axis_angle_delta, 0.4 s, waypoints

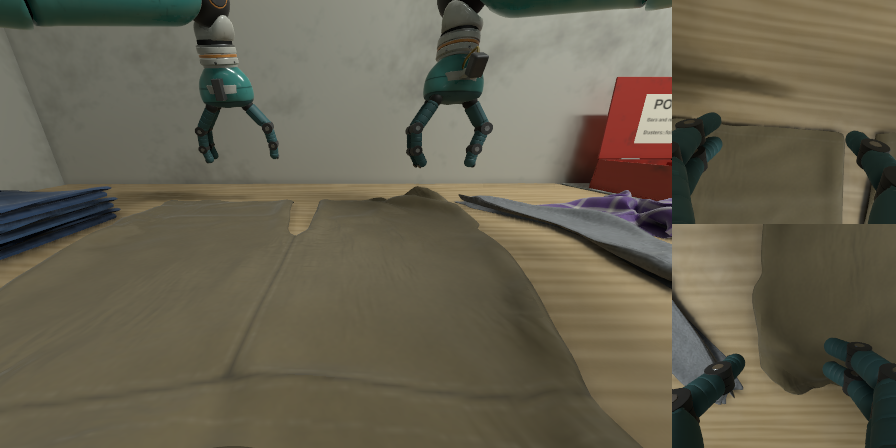R 615 -187 923, -9 0 -100, 0 100 0, 69, tips 0 -44 146, 12 43 147, -12 42 147. L 700 191 926, 27 -2 -96, 4 -100 3, 110, tips 0 64 146, 12 -62 147, -12 -63 146. Base. Head 0 20. Camera 190 0 957, 94 0 -34, 0 -100 0

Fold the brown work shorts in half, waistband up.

right position: 0.0 0.0 0.0; gripper: 7.0; thumb: 0.0 0.0 0.0; index: 0.0 0.0 0.0; middle: 0.0 0.1 0.0
left position: 0.0 -12.0 0.8; rotation: -0.57 -0.19 0.80 27.7; gripper: 11.0; thumb: 0.0 0.0 0.0; index: 0.0 0.0 0.0; middle: 0.0 0.0 0.0
base: 0.0 0.0 0.0
head: 0.0 0.1
